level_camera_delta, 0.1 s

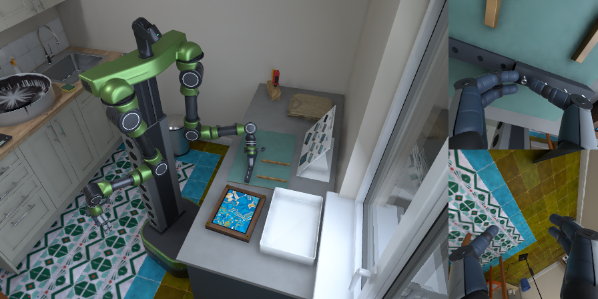R -663 1366 947, 17 94 -30, 75 -32 -58, 84, tips 0 -51 146, 12 50 147, -12 50 147. L 114 1407 1411, 0 100 0, -1 0 -100, 14, tips 0 16 130, 12 -15 130, -12 -15 131. Base. Camera 1443, -2 67 74, 100 3 0

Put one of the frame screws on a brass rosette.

R500500500500500500501t500500500i500500500m500500500 L500500500500500500495t500496500i500504500m500504500 B500500500
